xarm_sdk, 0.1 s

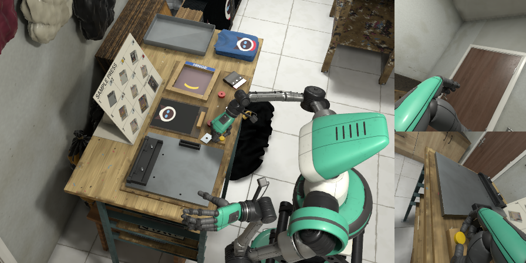R 476 -256 21, 3 2 -100, 60 80 4, 13, tips 16 25 103, 18 62 106, 7 43 75, -10 40 66, -22 39 60. L 448 327 457, 99 -12 -9, -15 -89 -43, 96, tips 15 12 123, 21 -106 124, 4 -106 125, -13 -107 122, -28 -104 102. Base. Camera 302 985 1640, 14 -61 -78, -96 -26 4
right.set_servo_cartesian([476.4, -256.4, 21.4, 177.8, 0.8, 143.2])
right.set_gripper_position(114)
right.move_thumb(15.5, 25.0, 103.5)
right.move_index(18.1, 62.2, 105.8)
right.move_middle(6.5, 43.5, 74.5)
right.move_ring(-9.8, 40.0, 66.0)
right.move_little(-21.6, 39.0, 59.7)
left.set_servo_cartesian([448.4, 326.7, 457.3, -101.4, -63.7, -86.9])
left.set_gripper_position(850)
left.move_thumb(15.0, 12.0, 123.1)
left.move_index(21.1, -105.6, 124.2)
left.move_middle(4.0, -106.2, 125.3)
left.move_ring(-12.6, -106.9, 121.5)
left.move_little(-28.1, -104.4, 102.2)
base.move(0.0, 0.0, 0.0)

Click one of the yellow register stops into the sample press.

right.set_servo_cartesian([476.5, -257.2, 13.6, 177.9, 0.5, 143.3])
right.set_gripper_position(183)
right.move_thumb(15.1, 18.4, 105.5)
right.move_index(17.1, 66.2, 107.8)
right.move_middle(6.5, 43.5, 74.1)
right.move_ring(-9.9, 40.0, 65.5)
right.move_little(-21.6, 39.1, 59.3)
left.set_servo_cartesian([450.3, 325.8, 456.7, -101.5, -63.6, -86.8])
base.move(0.0, 0.1, 0.0)
